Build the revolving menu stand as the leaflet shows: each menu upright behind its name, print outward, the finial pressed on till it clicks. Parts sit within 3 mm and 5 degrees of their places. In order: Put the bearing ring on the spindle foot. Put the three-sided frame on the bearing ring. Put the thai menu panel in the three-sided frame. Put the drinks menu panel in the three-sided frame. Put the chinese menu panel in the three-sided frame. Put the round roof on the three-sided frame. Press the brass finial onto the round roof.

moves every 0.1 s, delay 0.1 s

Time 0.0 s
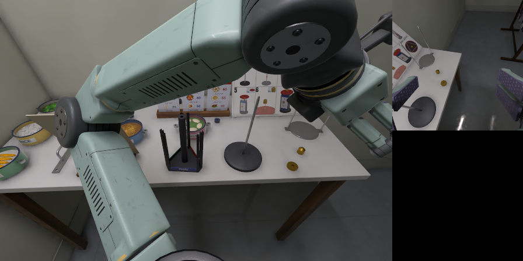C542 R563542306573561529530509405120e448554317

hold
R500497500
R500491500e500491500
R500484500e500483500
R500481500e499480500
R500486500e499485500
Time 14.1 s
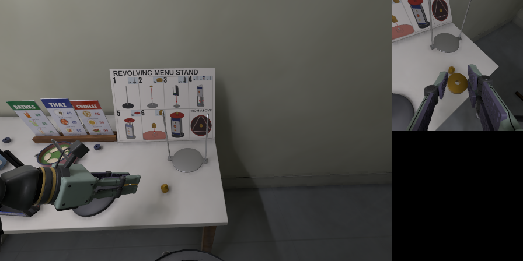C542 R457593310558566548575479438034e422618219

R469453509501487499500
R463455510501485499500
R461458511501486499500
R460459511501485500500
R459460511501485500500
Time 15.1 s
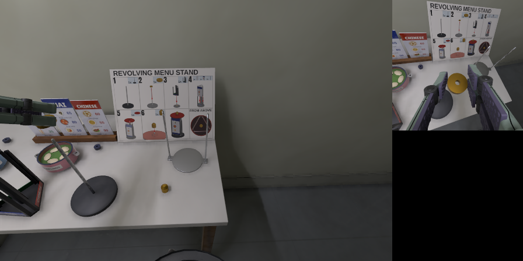C542 R420552320531566569595479478034e412581221

R494531501
R500520500500499500500
R501508500
hold
hold
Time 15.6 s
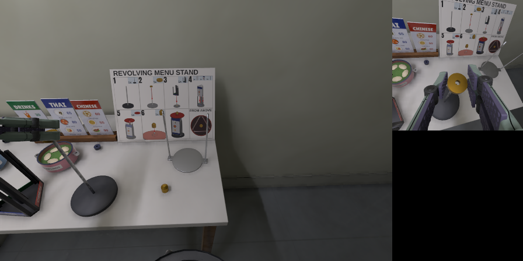C542 R417564321527565571596479483034e414590218

hold
R499502500e501498496
R499504500e501500497
R499505500
R500505500
R500505500
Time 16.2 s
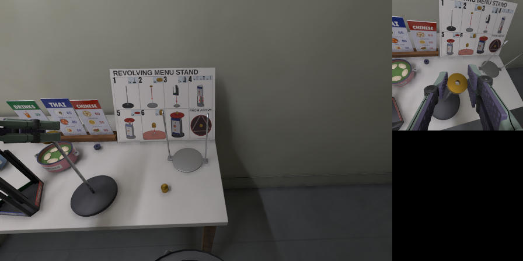C542 R416565321527565571596479483034e414590217

R500505500
R500505500
R500505500
R500505500
R500505500
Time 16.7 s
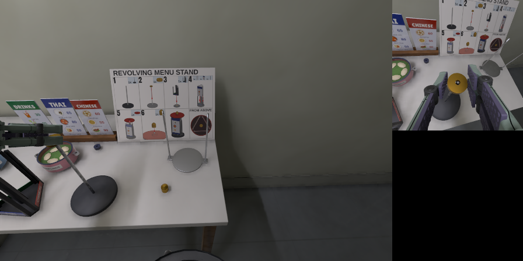C542 R416568321527565571596479483034e414592217

hold
hold
hold
R500506500
R500515500
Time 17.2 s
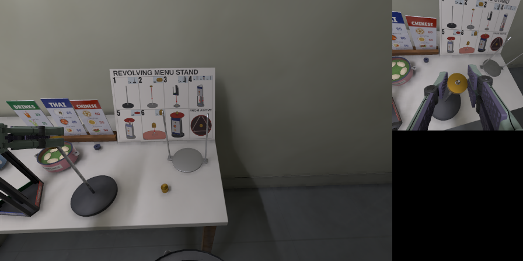C542 R416569321527565571596479483034e415593216

R500527500
R500537500
R500541500
R500542499
R500543499
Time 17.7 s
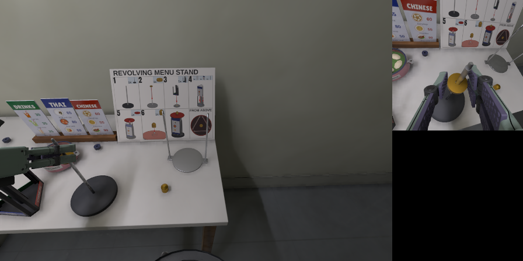C542 R416586322527565571596479483034e418605214

R500543500
R500542500
R500542500
R499542499
R500541500
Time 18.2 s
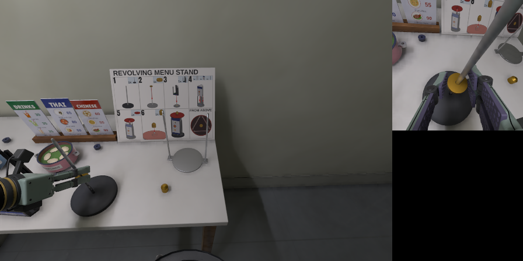C542 R416608321527565571596479483034e427621211

R500541500e520528501
R500537500e520528504
R500526499e516522506
R500515499e510515507
hold
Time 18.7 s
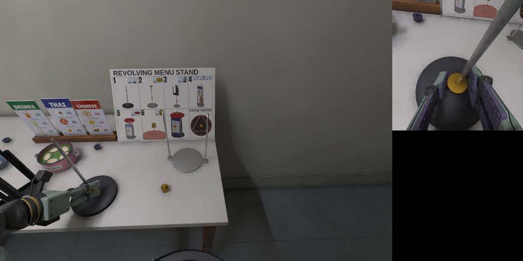C542 R416626321527565571596478483034e437636212

R500501500
hold
hold
R500500500500500500512
hold
hold
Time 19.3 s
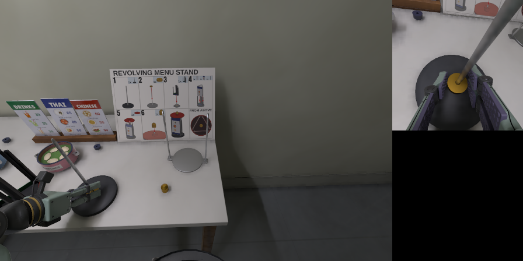C542 R416627321527565571596479483035e438637213

hold
hold
hold
hold
hold
R498493491e502503502
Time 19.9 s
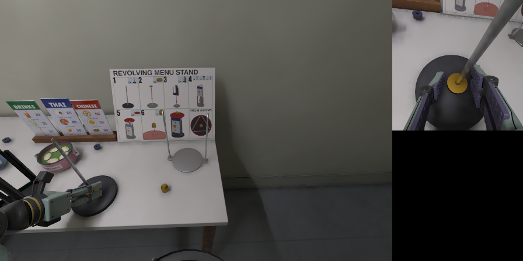C542 R416627321527565571596479483046e438637213

R496485482e503504502
R496477474e501501501
R495470472500499500497e496493495
R493459479500495502500e487481491
R489451490500490503500
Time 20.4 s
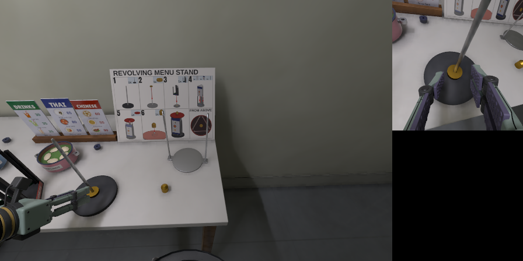C542 R414616311526565571597479484044e438637213

R480451499500488503500
R469454503500487503500
R462459504499487503500
R460459505500487504500
R461459504500487504500
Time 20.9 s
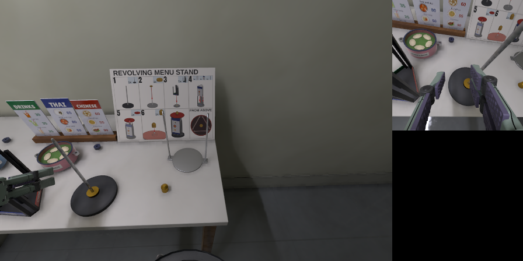C542 R400592310506567574599485506043e426619211

R461459504500487504500
R460459504500487504500
R460461504500487504500
R459463504500485504500
R459469504499483505500
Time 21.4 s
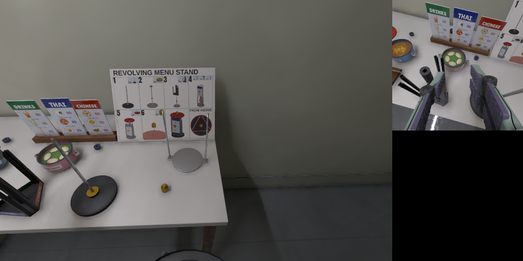C542 R379571313485568572595491528043e417598214

R466491502499482505500
R472512502499482506500
R483528501499485504500
R493531500499489503500
R498521499499494502500
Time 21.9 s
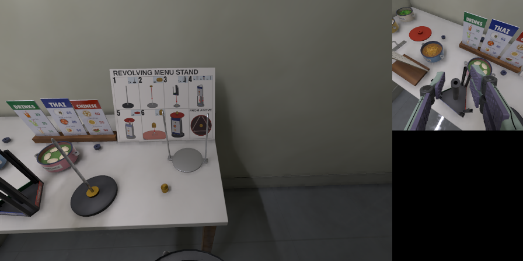C542 R366572314461567563584499554043e415592215

hold
hold
hold
R499510502
R497521505
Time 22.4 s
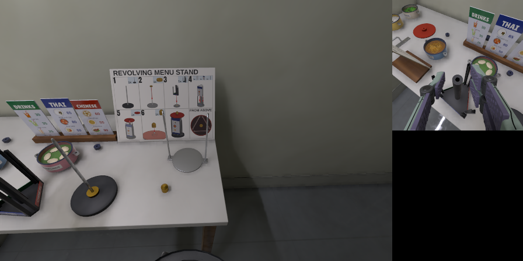C542 R365576314457567561582500557043e416595213

R495526507
R495525507
R496521505
R497518505
R498512503
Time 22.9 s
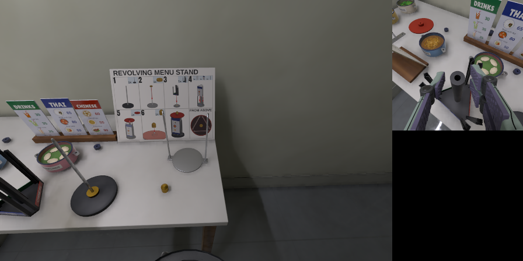C542 R363588317458567561582500557043e418602214

R499508502
R499504501
hold
hold
R500500500500500500464
hold
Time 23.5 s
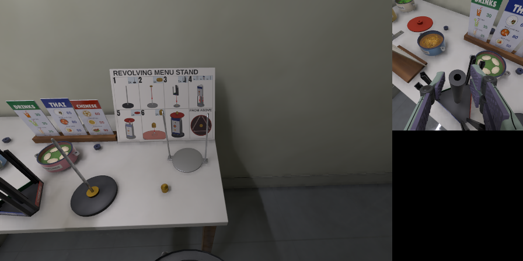C542 R362591318458567561582500557043e418604215

hold
hold
hold
hold
hold
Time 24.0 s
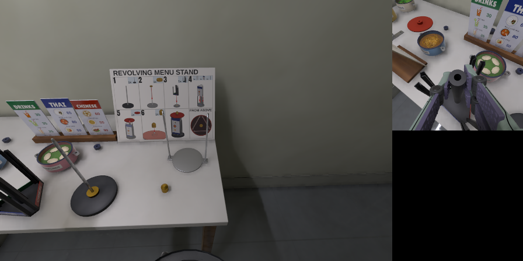C542 R362591318458567561582500557021e418604215

hold
hold
hold
R500491500
R500482500
R500471500
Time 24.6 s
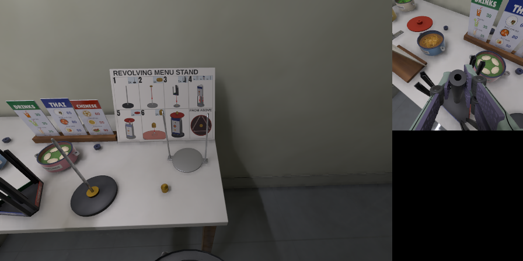C542 R362590318458567561582500557021e418604215

R501465500
R502456500
R506449500
R516447501500502501500
R527452503500504501500
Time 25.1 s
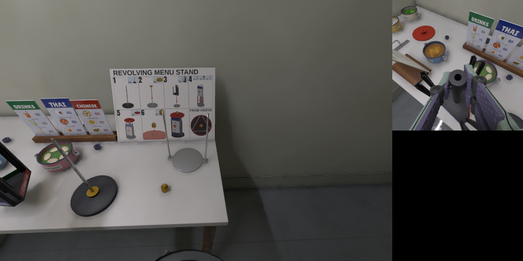C542 R364568318458567561582500557021e413586218

R535455504501505500500
R537456504501505500500
R538457503500506500500
R537458504500506500500
R537457504500505500500
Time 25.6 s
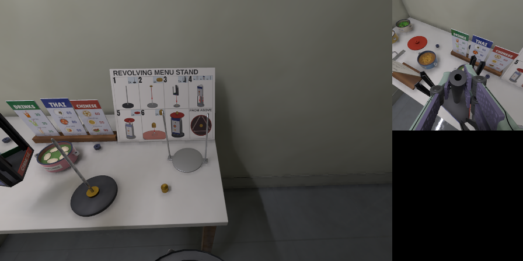C542 R381547319463567564587500550021e412573221

R537457504500505501500e501470512
R537457504500505501500e503468512
R537457504501505500500e509460503
R537458504501505500500e512458500
R538460503501506500500
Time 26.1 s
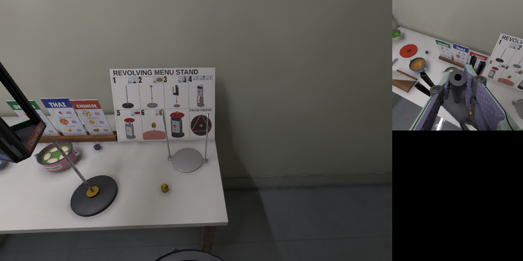C542 R400525321469567567591500542021e414555225

R537480504500506500500
R533503504500505500500
R521522502
R508528500
R500520500
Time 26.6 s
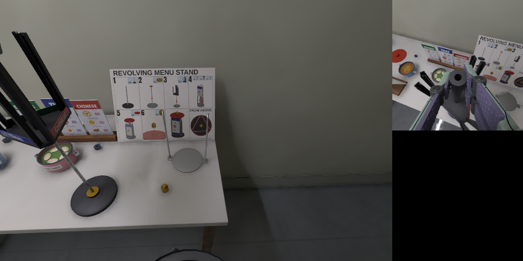C542 R417519323475567570594500534021e416548226

hold
hold
hold
hold
hold
hold
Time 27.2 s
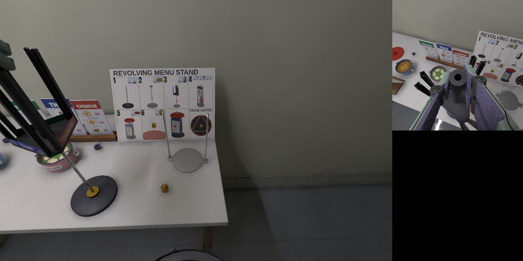C542 R417524323475567570594500534021e415552225

R499500499
hold
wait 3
R501501501
R502502502
R502504501
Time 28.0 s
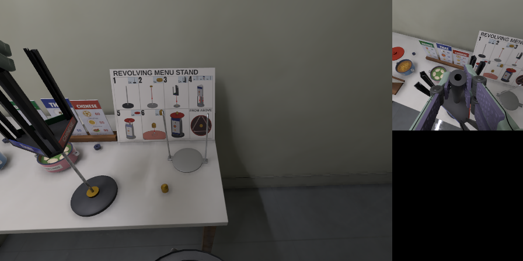C542 R417524323475567570594500534021e415552224

R501505500
R500505500
R500504500
R500504500
R500504499
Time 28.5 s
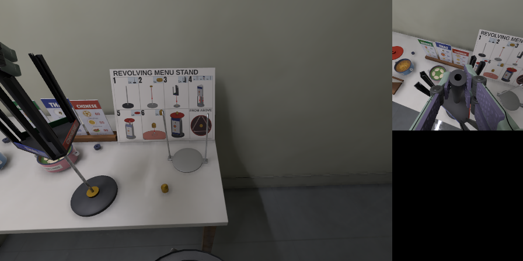C542 R418527323475567570594500534021e415554224

R500505500
R500505500
hold
hold
hold
